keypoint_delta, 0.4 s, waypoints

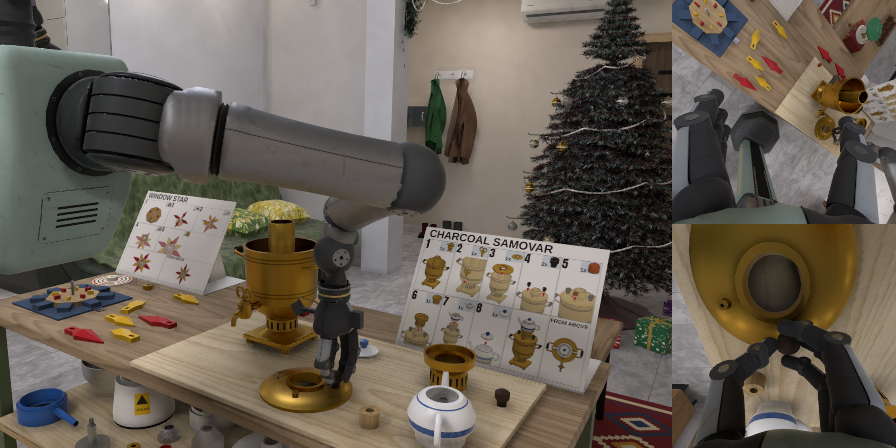R 4 481 1021, 1 100 -2, 47 1 88, 24, tips 0 -16 144, 23 2 141, 0 25 148, -23 2 141. L -561 6 1259, 29 90 32, 95 -30 -1, 126, tips 0 76 145, 23 -74 147, 0 -74 147, -23 -74 147. Base. Camera 536, 0 19 98, 100 -1 0

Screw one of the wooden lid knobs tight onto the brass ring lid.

R502501503498499492501499507t500495500i500509501m500504500r500509501 L500500501 B500500500
